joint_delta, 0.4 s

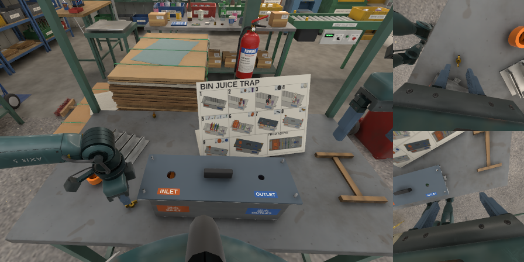R joints 99 72 -79 115 -79 106 45, 379 -328 317, 0 -1 -100, 0 -100 1, 96. L joints 77 56 -101 121 -108 76 1, 357 216 79, 0 0 -100, 92 40 0, 38. Torso joints 491. Base. Camera 111 3 573, 72 2 -69, 3 -100 0

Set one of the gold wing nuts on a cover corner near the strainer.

L501501499499501498468500 B500500500
